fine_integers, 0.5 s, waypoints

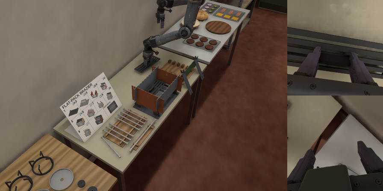R 274 -161 233, 0 0 -100, 34 -94 0, 94. L 371 182 35, 0 0 -100, 59 80 0, 60. Base. Camera 288 2019 1389, 5 -72 -69, -100 -7 0
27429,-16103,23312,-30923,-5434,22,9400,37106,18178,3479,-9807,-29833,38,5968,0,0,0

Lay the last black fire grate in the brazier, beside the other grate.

27425,-16117,23306,-30924,-5433,10,9400,36976,20174,14479,-1765,-31343,49,4969,6,23,-2
